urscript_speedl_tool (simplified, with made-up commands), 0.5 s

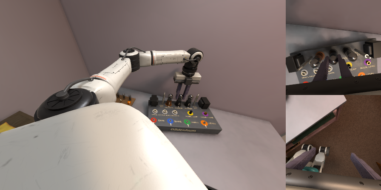R 352 243 -192, 0 100 0, 47 0 -88, 128. L 242 405 465, 1 100 0, 100 -1 -10, 31. Base. Head 62 40. Camera 1336, 0 64 77, 100 0 0

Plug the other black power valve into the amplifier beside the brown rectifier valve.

right: speedl(in_tool([0.000, 0.000, 0.000, 0.00, 0.00, 0.00]), a=5)
right: rq_move(0)
left: speedl(in_tool([0.000, 0.001, -0.015, 0.00, 0.00, 0.00]), a=5)
left: rq_move(214)
set_base([0.000, 0.000, 0.000])
set_head([0.00, 0.00])
